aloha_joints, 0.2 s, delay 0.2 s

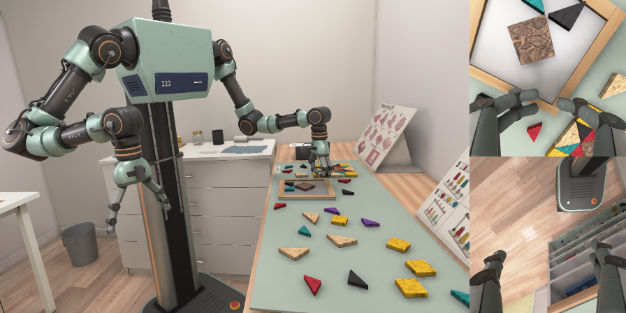R joints -25 40 134 36 -101 -63, 285 -317 112, 0 0 -100, 0 100 0, 126, tips 0 -75 146, 12 74 147, -12 74 147. L joints 9 18 91 19 -100 -33, 461 345 44, -1 0 -100, -83 55 0, 24, tips 0 21 130, 12 -20 131, -12 -20 131. Torso joints 819. Base. Camera 888 -605 390, -66 72 -24, 75 66 -8
[0.150, 0.321, 1.597, 0.325, -1.749, -0.578, 0.19, 0.000, 0.021, 0.130, 0.012, -0.020, 0.131, -0.012, -0.020, 0.131, -0.429, 0.692, 2.337, 0.629, -1.757, -1.105, 1.00, 0.000, -0.075, 0.146, 0.012, 0.074, 0.147, -0.012, 0.074, 0.147, 0.819, 0.000, 0.000, 0.000]

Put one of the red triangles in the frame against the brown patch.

[0.396, 0.365, 1.203, 0.339, -1.622, -0.997, 0.19, 0.000, 0.021, 0.130, 0.012, -0.020, 0.131, -0.012, -0.020, 0.131, -0.431, 0.695, 2.338, 0.631, -1.754, -1.102, 1.00, 0.000, -0.075, 0.146, 0.012, 0.074, 0.147, -0.012, 0.074, 0.147, 0.819, 0.000, 0.000, 0.000]
